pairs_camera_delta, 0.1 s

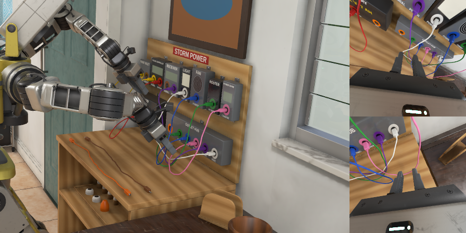R -14 109 1593, 54 71 45, 37 28 -89, 25. L -124 -97 1791, 51 69 51, 69 2 -72, 25. Base. Camera 665, 7 -96 -27

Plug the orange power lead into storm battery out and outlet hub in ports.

R: position x=-18 y=+10 z=-3 rotation rx=-0.8 ry=+9.4 rz=+2.6 | L: position x=-33 y=+20 z=+18 rotation rx=+1.0 ry=-9.6 rz=-0.7 | base forward=+0 left=+0 turn_left=+0.0
